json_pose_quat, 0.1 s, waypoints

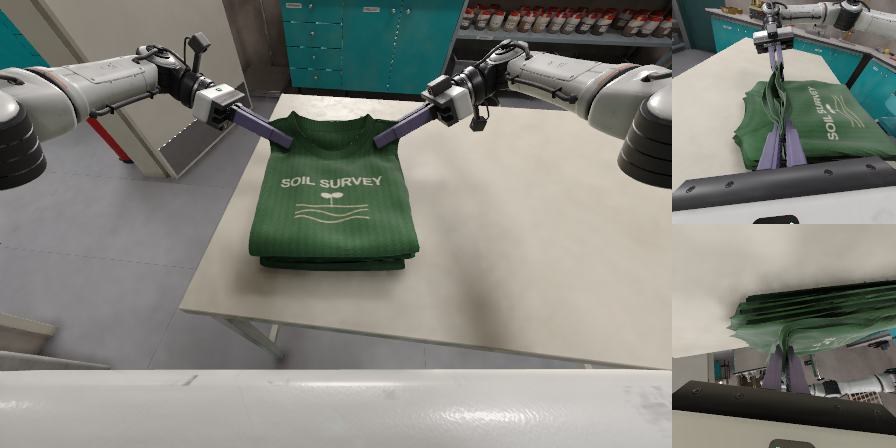R 594 -96 898, -17 86 -48, -94 0 33, 7. L 593 106 898, -16 -87 -46, -94 0 33, 8. Base. Head 0 55. Camera 142 0 1223, 58 0 -82, 0 -100 0
{"right": {"position": [0.594, -0.096, 0.898], "rotation": [0.242, -0.548, 0.665, 0.446], "gripper": 0.007}, "left": {"position": [0.593, 0.106, 0.898], "rotation": [0.454, 0.661, -0.543, 0.250], "gripper": 0.008}, "base": [0.000, 0.000, 0.000], "head": [-0.001, 0.958]}

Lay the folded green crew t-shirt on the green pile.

{"right": {"position": [0.594, -0.095, 0.897], "rotation": [0.241, -0.548, 0.665, 0.446], "gripper": 0.006}, "left": {"position": [0.593, 0.105, 0.896], "rotation": [0.458, 0.663, -0.539, 0.244], "gripper": 0.007}, "head": [-0.002, 0.947]}
